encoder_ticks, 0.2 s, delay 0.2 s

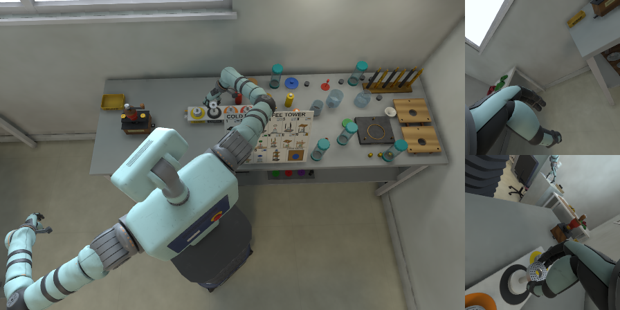R joints 22 64 -31 66 132 -75 -65, 424 -446 113, 0 0 -100, 40 92 0, 34, tips 13 16 104, 18 63 105, 3 63 104. L joints 14 80 -38 89 85 -31 12, 435 492 141, 0 0 -100, -99 13 0, 51, tips 13 -8 105, 18 -71 106, 4 -71 105. Torso joints 350. Base. Camera -284 33 1419, 30 -26 -92, -66 -75 -1
2304,2776,1690,2795,3553,1191,1313,34,13,16,104,18,63,105,3,63,104,2211,2958,1614,3057,3019,1691,2183,51,13,-8,105,18,-71,106,4,-71,105,350,0,0,2048

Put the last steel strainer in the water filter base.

2303,2769,1691,2784,3551,1192,1304,19,13,26,102,18,56,104,3,60,103,2211,2958,1614,3058,3019,1691,2183,51,13,-8,105,18,-72,106,4,-71,105,350,0,0,2048
